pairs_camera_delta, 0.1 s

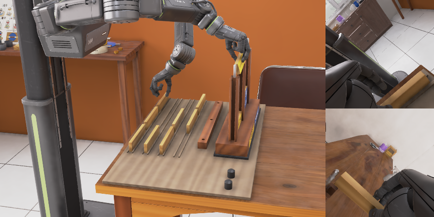R 244 -158 1453, 25 92 30, 93 -14 -34, 6, tips 12 28 104, 20 46 105, 4 46 106, -9 36 47, -18 36 43. L -3 -59 1865, 4 92 38, 96 7 -26, 25, tips 13 -20 104, 20 -57 106, 5 -58 105, -8 -34 56, -18 -32 50. Base. Camera 1479, -3 -93 -38

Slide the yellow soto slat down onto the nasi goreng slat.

R: position x=-3 y=+7 z=+3 rotation rx=-1.6 ry=+0.2 rz=+0.9 grip=-6 thumb thumb_x=+1 thumb_y=+15 thumb_z=-5 index index_x=-2 index_y=-8 index_z=-3 middle middle_x=+1 middle_y=-8 middle_z=-4 ring ring_x=+0 ring_y=-1 ring_z=+0 little little_x=+0 little_y=+0 little_z=+0 | L: position x=+3 y=+18 z=+8 rotation rx=-0.2 ry=-0.3 rz=+0.1 grip=-8 thumb thumb_x=+0 thumb_y=-4 thumb_z=+0 index index_x=+0 index_y=+7 index_z=+0 middle middle_x=+0 middle_y=+5 middle_z=+0 ring ring_x=+0 ring_y=+0 ring_z=+0 little little_x=+0 little_y=+0 little_z=+0 | base forward=+0 left=+0 turn_left=+0.0
